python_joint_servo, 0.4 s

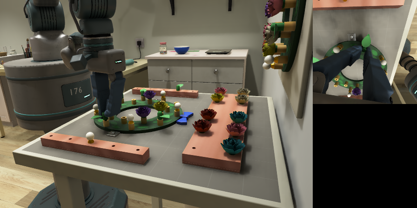R joints 25 44 98 0 38 -107, 552 -238 836, 0 0 -100, -99 14 0, 10. Torso joints 165. Camera 942 -617 1024, -52 80 -31, 84 53 -5
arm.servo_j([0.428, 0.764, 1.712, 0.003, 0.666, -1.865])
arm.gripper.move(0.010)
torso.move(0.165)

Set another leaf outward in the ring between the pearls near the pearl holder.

arm.servo_j([0.428, 0.767, 1.716, 0.001, 0.658, -1.863])
arm.gripper.move(0.007)
